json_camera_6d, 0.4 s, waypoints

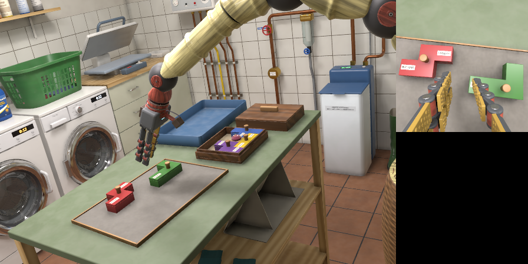R -161 71 1296, -23 81 53, 46 -39 80, 34. Camera 629, -17 -92 -35
{"arm": {"position": [-0.161, 0.071, 1.296], "rotation": [-0.858, -0.430, 0.281, 0.458, -0.393, 0.797], "gripper": 0.034}}

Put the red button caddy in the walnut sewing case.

{"arm": {"position": [-0.239, 0.122, 1.255], "rotation": [-0.791, -0.488, 0.368, 0.574, -0.384, 0.724], "gripper": 0.034}}
